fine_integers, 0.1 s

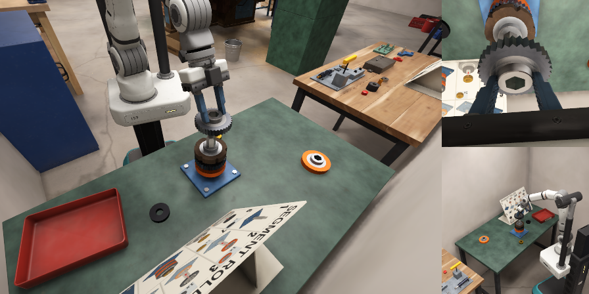R 552 165 246, 36 12 -93, -31 95 0, 46. Camera 955 -1 569, -63 30 -71, 38 92 5
55154,16514,24601,-4355,27273,847,4561

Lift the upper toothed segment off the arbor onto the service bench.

54985,19837,25666,-4833,27169,996,3575
